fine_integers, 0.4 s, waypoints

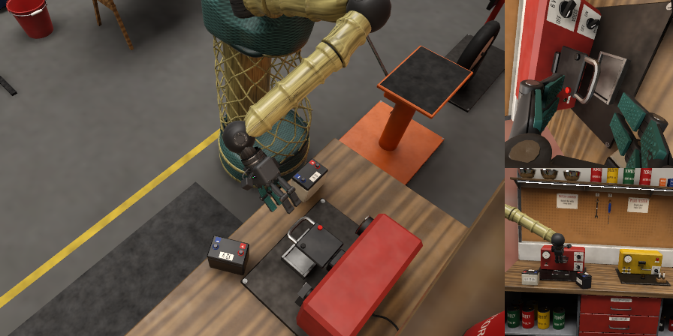R 669 -698 197, 74 1 -67, -67 -1 -74, 75. Camera 965 -1154 1171, -38 41 -83, 73 69 1
66884,-69751,19715,-17293,17164,-7668,7515

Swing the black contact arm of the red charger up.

69066,-69947,17178,-17256,17216,-7797,3346
